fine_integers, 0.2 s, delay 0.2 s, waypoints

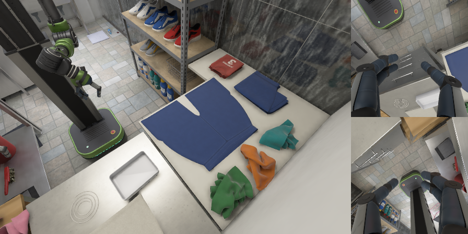R 578 -266 1088, 0 0 -100, -45 -89 0, 47, tips 0 -33 145, 12 32 147, -12 32 147. L 485 161 1081, 0 0 -100, 51 86 0, 48, tips 0 33 146, 12 -32 146, -12 -32 146. Base. Camera 1220 171 1710, -47 33 -82, 60 80 -2
57759,-26618,108825,30544,-7310,7,4741,0,-3257,14529,1152,3194,14672,-1152,3194,14672,48451,16102,108051,-8366,-30260,-36,4754,0,3309,14552,1151,-3154,14625,-1152,-3155,14625,0,0,0

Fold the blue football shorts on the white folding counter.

62637,-27776,112770,29834,-9813,-15,4820,0,-3285,14533,1152,3251,14688,-1152,3251,14688,49830,13405,111874,-11497,-29255,-8,4802,0,3318,14490,1151,-3191,14631,-1152,-3191,14631,0,0,0
